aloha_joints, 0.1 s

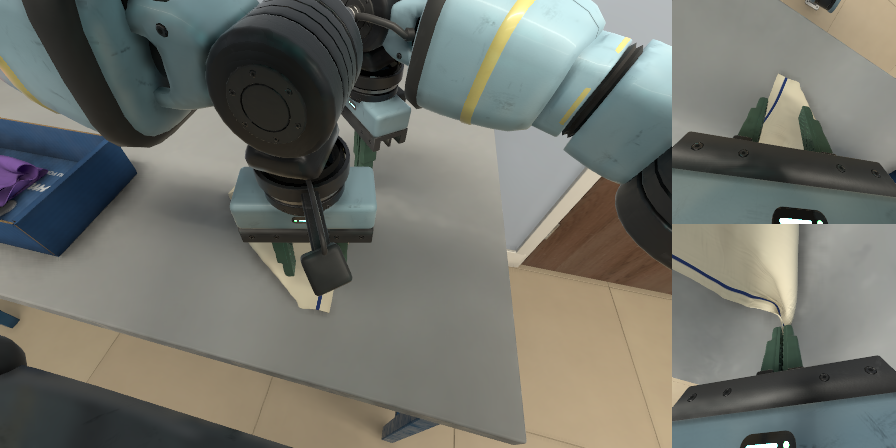R joints 131 -5 -87 56 -88 94 -68, 590 65 52, 0 0 -100, 77 64 1, 2. L joints 148 29 -99 124 107 -81 105, 396 84 73, 0 0 -100, -24 97 0, 42. Torso joints 254. Base. Head 14 52. Camera 232 18 366, 60 15 -79, 24 -97 0
[2.580, 0.515, -1.723, 2.159, 1.860, -1.422, 1.839, 0.38, 2.281, -0.093, -1.527, 0.977, -1.529, 1.639, -1.190, 0.02, 0.254, 0.000, 0.000, 0.000, 0.245, 0.907]

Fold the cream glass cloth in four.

[2.573, 0.513, -1.724, 2.160, 1.857, -1.418, 1.837, 0.38, 2.281, -0.093, -1.526, 0.977, -1.529, 1.639, -1.191, 0.01, 0.254, 0.000, 0.000, 0.000, 0.245, 0.907]
